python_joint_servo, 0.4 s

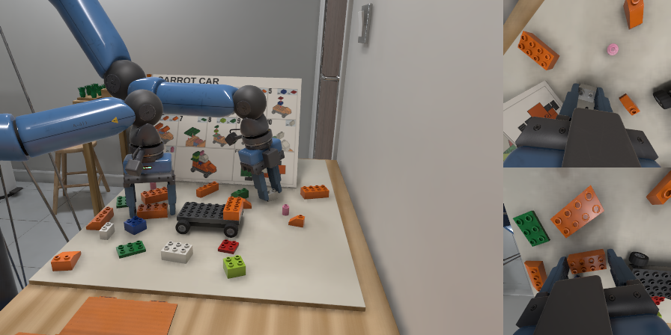R joints -38 7 92 0 -99 -73, 392 33 24, 0 0 -100, 93 37 0, 74. L joints -8 25 66 -8 -80 -32, 631 171 32, 22 10 -97, -62 -75 -22, 32. Torso joints 705. Base. Camera 743 -614 396, -18 92 -36, 98 20 1
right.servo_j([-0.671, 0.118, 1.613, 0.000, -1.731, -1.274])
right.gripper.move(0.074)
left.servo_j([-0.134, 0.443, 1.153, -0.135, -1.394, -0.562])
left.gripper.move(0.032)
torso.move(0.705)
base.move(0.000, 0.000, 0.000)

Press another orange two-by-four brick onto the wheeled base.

right.servo_j([-0.671, 0.117, 1.617, 0.000, -1.734, -1.274])
right.gripper.move(0.053)
left.servo_j([-0.134, 0.442, 1.156, -0.136, -1.395, -0.562])
left.gripper.move(0.045)
